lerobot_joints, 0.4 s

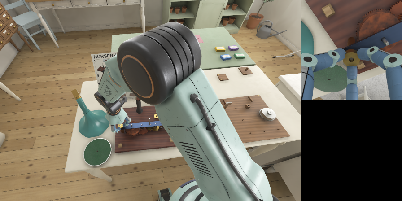R joints -38 39 103 -7 34 -167, 386 310 93, 0 0 -100, -86 -51 0, 21, tips 0 -19 146, 16 9 146, -15 9 145. Torso joints 304. Base. Head -8 54. Camera 43 200 759, 58 -8 -81, -14 -99 0
{"j1.pos": -37.8, "j2.pos": 38.6, "j3.pos": 103.2, "j4.pos": -6.8, "j5.pos": 33.9, "j6.pos": -167.3, "grip.pos": 15, "thumb_x.pos": 0.0, "thumb_y.pos": -19.3, "thumb_z.pos": 145.7, "index_x.pos": 16.3, "index_y.pos": 8.7, "index_z.pos": 145.8, "middle_x.pos": -15.1, "middle_y.pos": 9.2, "middle_z.pos": 145.4, "t1.pos": 303.9, "forward.pos": 0.0, "left.pos": 0.0, "turn_left.pos": 0.0, "pan.pos": -8.1, "tilt.pos": 54.0}

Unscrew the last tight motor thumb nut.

{"j1.pos": -37.9, "j2.pos": 38.5, "j3.pos": 103.2, "j4.pos": -6.7, "j5.pos": 34.0, "j6.pos": -151.7, "grip.pos": 21, "thumb_x.pos": 0.0, "thumb_y.pos": -23.8, "thumb_z.pos": 146.0, "index_x.pos": 19.8, "index_y.pos": 11.2, "index_z.pos": 146.2, "middle_x.pos": -18.7, "middle_y.pos": 11.5, "middle_z.pos": 146.0, "t1.pos": 304.0, "forward.pos": 0.0, "left.pos": 0.0, "turn_left.pos": 0.0, "pan.pos": -8.3, "tilt.pos": 54.0}
